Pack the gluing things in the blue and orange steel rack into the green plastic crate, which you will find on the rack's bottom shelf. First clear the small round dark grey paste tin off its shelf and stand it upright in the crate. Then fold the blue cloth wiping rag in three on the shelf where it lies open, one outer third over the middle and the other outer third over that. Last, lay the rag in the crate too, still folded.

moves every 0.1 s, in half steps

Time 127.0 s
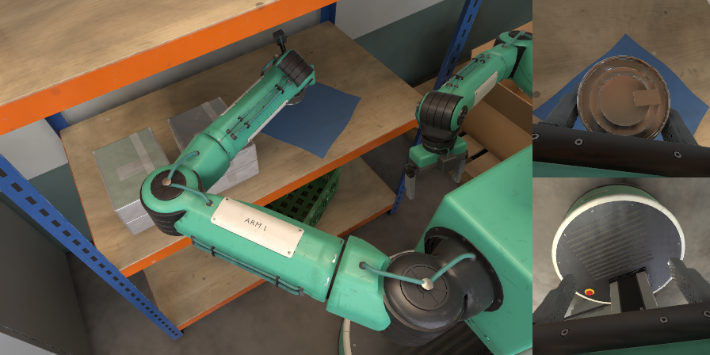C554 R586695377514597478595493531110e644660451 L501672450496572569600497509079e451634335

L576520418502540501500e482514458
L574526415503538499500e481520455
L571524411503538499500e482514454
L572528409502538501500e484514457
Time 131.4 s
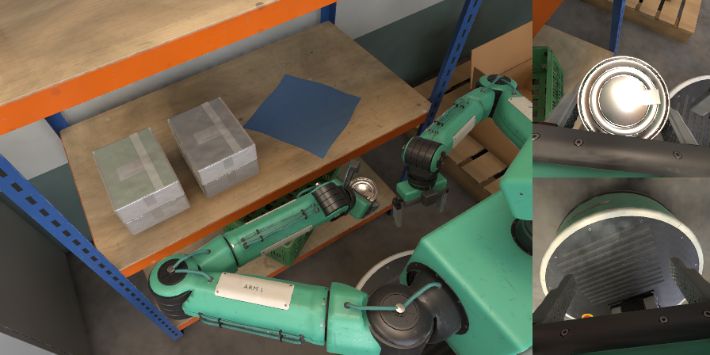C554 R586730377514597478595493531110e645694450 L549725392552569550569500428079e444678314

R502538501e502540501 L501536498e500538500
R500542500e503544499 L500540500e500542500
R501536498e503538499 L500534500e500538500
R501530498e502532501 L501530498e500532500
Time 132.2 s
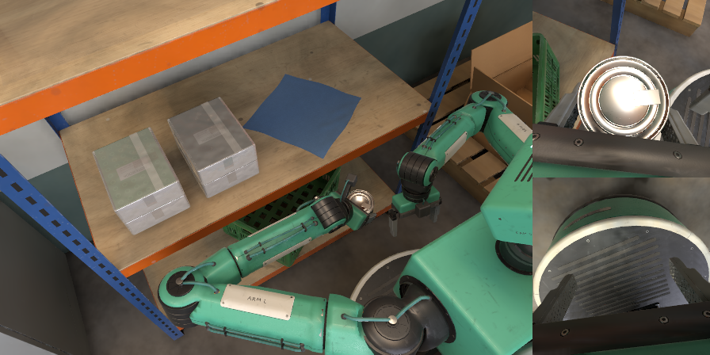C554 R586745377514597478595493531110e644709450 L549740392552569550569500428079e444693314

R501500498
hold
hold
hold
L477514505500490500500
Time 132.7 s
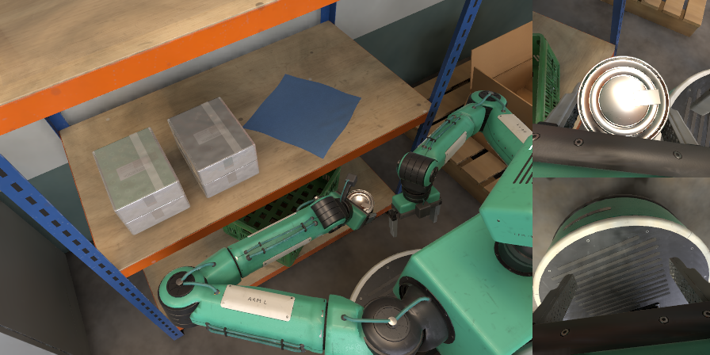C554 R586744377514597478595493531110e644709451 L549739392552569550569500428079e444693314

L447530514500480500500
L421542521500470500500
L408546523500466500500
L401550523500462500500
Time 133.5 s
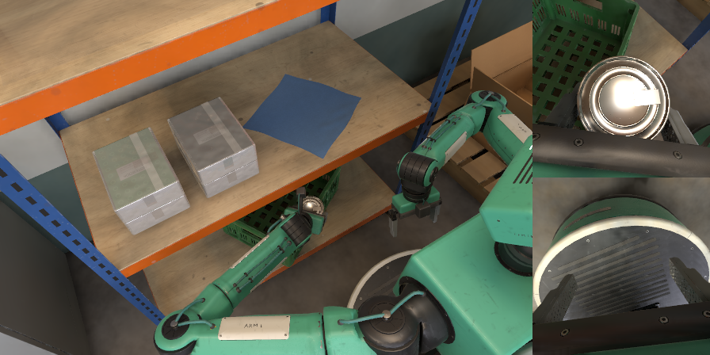C554 R586744377514597478595493531110e644709451 L512760402523570568595500468079e443703294

L416548541500462500500
L427546554500462500500
L434546567499464502500e512538550
L446546582499468502500e515538569
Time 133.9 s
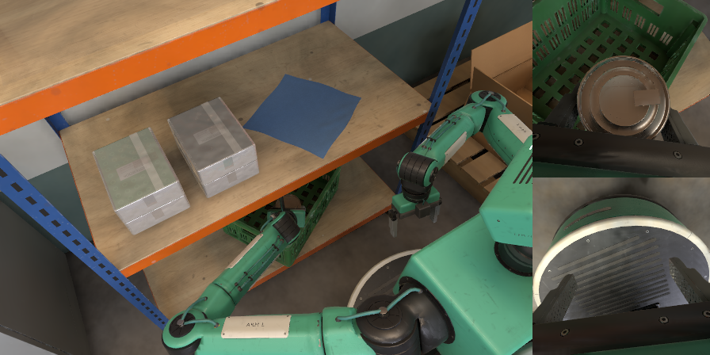C554 R586745377514597478595493531110e644709451 L495771413504570571600500495079e445711298

L458542591500470500500e521540582
L472538598498472499500
L479534605500474500500
L484534605500474500500
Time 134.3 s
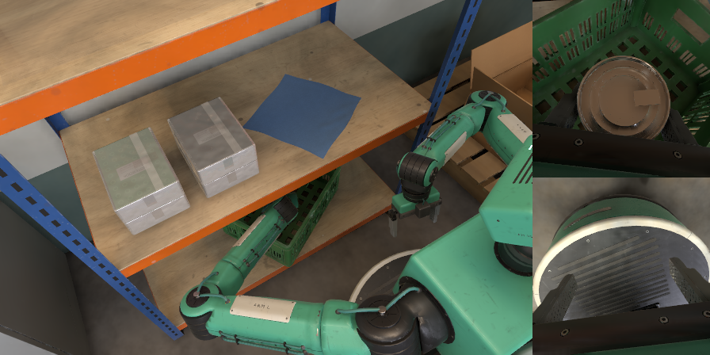C554 R586744377514597478595493531110e644709451 L487781433489571570599500516079e450720316

L486534606500474500500e550538600
L488534605499474502500e557532604
L490536602500472500500e565532602
L495544588498472499500
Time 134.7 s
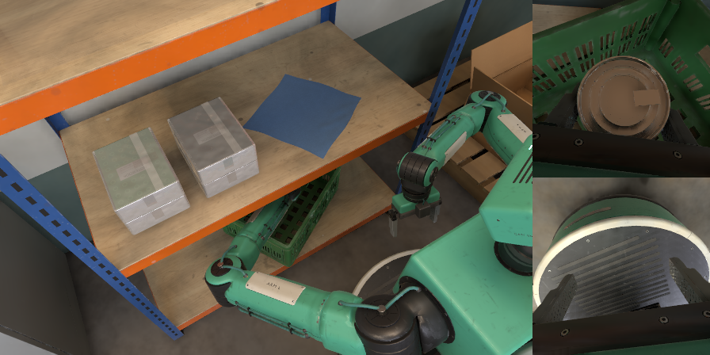C554 R586745377514597478595493531110e644709451 L484789453477572566595500532079e462727337

L502552576495474497500
L509560564493476496500
L513562555493476496500
L512552541495480497500
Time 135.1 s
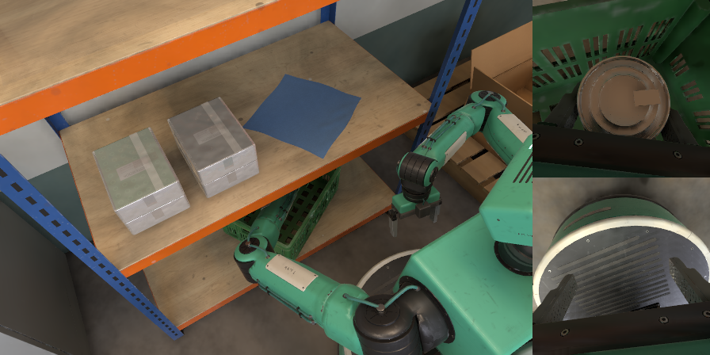C554 R586745377514597478595493531110e644709451 L483804469466575556585500552079e479734353

L511540526496484498500e561514547
L508532515e543510530
L506528510500498500500e531510519
L504528502
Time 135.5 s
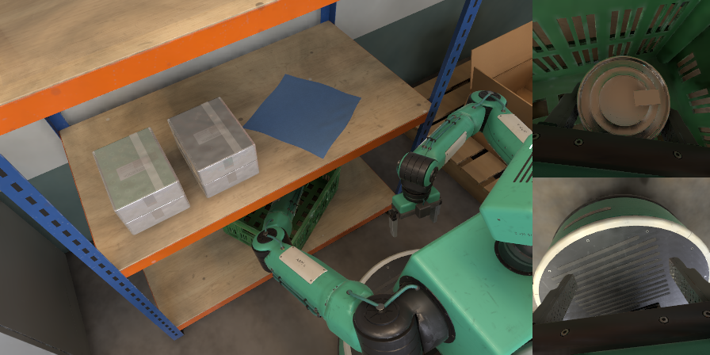C554 R586745377514597478595493531110e644709451 L484813473463577552581500558079e488737360

L504524500
L502512501
hold
hold
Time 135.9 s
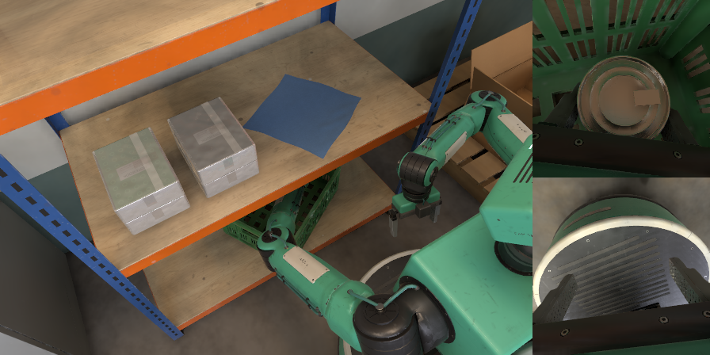C554 R586745377514597478595493531110e644709451 L485817473463577552581500558079e491739360

hold
L501498498
L501504498
L501508498
L501496498
hold
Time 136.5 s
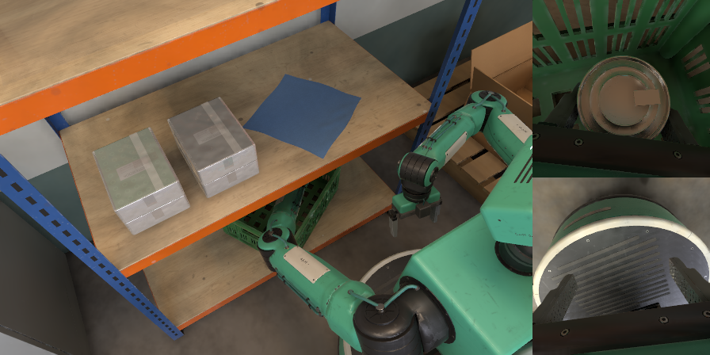C554 R586745377514597478595494531110e644709451 L485817473462577552581501558079e491739360

hold
hold
hold
hold
L500498500500500500519
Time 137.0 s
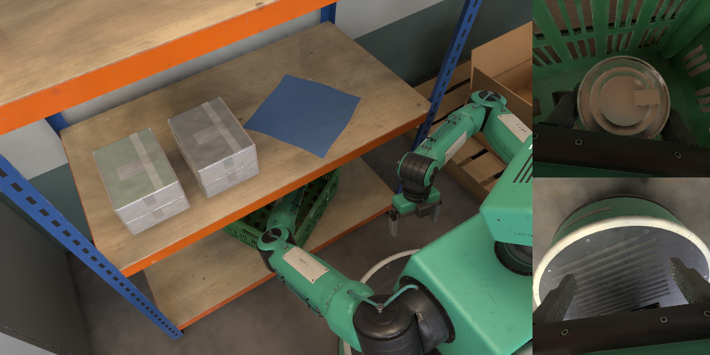C554 R586745377514597478595493531110e644709451 L485817473463577552581500558080e490739360

hold
hold
hold
L499490497
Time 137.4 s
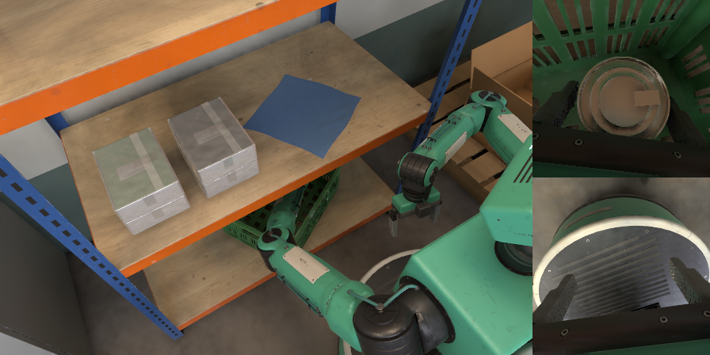C554 R586745377514597478595493531110e644709451 L485817473463577552581500558098e491739360

L494466490
L490440481501500498500
L489420469506502494500
L493412458511506488500e417472439
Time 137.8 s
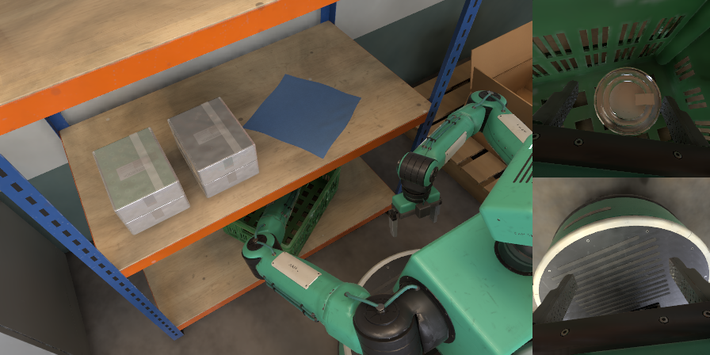C554 R586745377514597478595494531110e644709451 L484806470465577553582498558098e481736355

L499408447517508482500e412472423
L508414439520510477500
L522424430518510476500
L533434422516508479500
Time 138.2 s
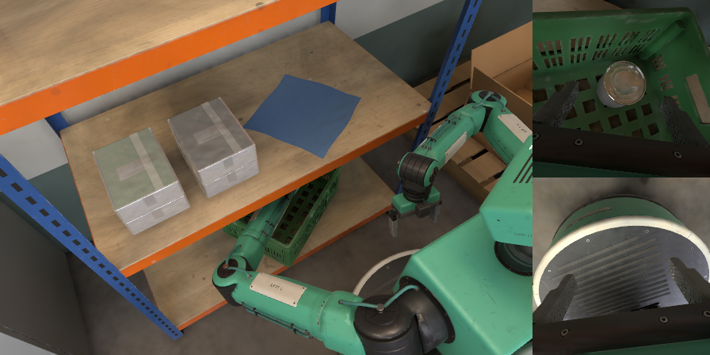C554 R586745377514597478595493531110e644709451 L486786455481573566583476550098e464731336

L546448420507504488500e462492432
L554460418497502496500e475490454
L561468417496500500500e484496466
L565476417495500502500e490504472
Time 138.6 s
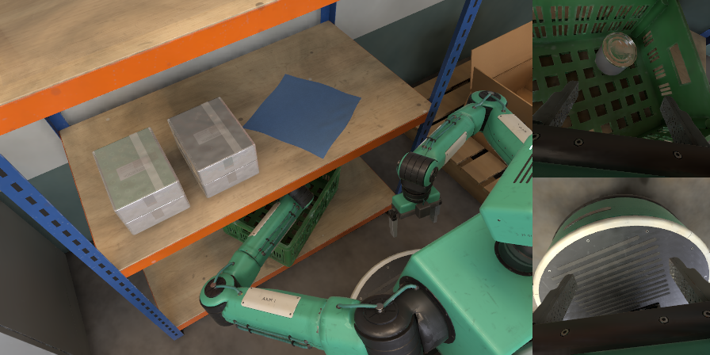C554 R586745377514597478595493531110e644709451 L498778437484573566583473549098e457730324

L567480418493500501500e495506477
L568478416e497506480
L568480416494498499500e499508486
L567480418493498501500e503510495
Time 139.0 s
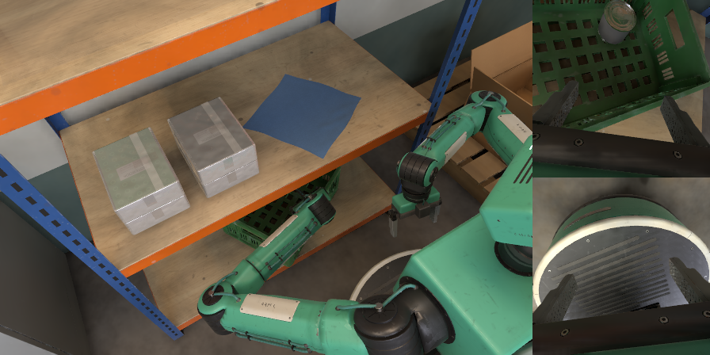C554 R586745377514597478595493531110e644709451 L512774420484576563583475551098e456731320

L567478418495500502500e505510498
L567478418495500502500
L564480423494498499500
L559482430494498499500
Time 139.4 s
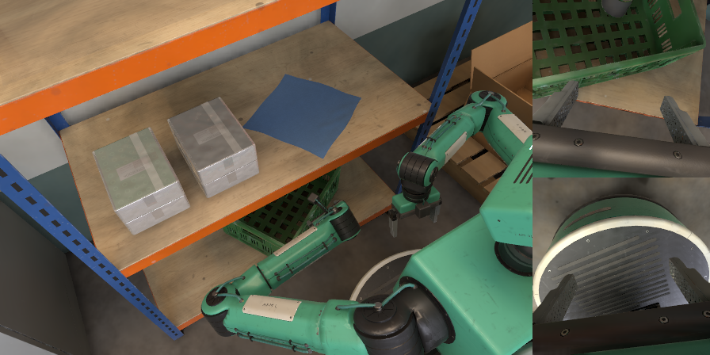C554 R586745377514597478595493531110e644709451 L526769403483578560582478552098e458734319

L546486445e513514514
L532492463497500501500e509508512
L516496484
L506498494
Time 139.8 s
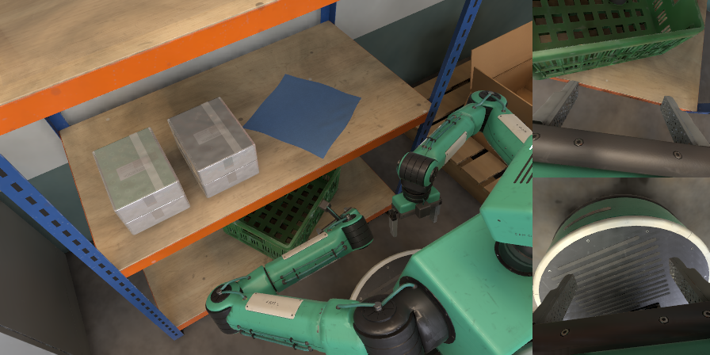C554 R586744377514597478595493531110e644709451 L531767397483579559582479553098e460736321

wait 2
L500498500
R500492500e502494501 L500492500e500492500
R500482500e502484501 L500484500e500484500
R501474498e502476501 L501474498e500474500
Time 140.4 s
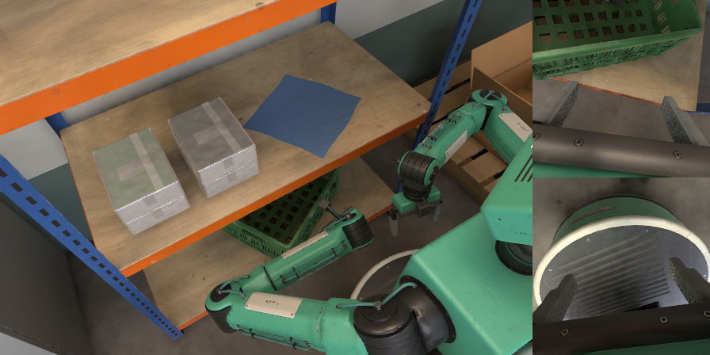C554 R586743377514597478595493531110e644707451 L531766397483579559582479553098e460735322

R501466498e501468498 L501466498e500466500
R501456498e500460500 L500456500e500458500
R500448500e500454500 L500448500e501456503
R500448500e499454502 L500446500e500456504
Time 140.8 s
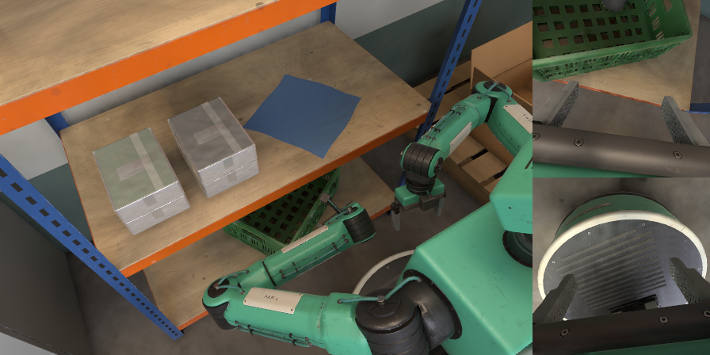C554 R586734377514597478595493531110e644699451 L531757396483579559582479553098e460727322

R501454498e500458500 L500452500e501460503
R501462498e503462499 L501462498e500462500
R501462498e503464499 L501462498e500462500
R500462500e503464499 L500460500e500462500
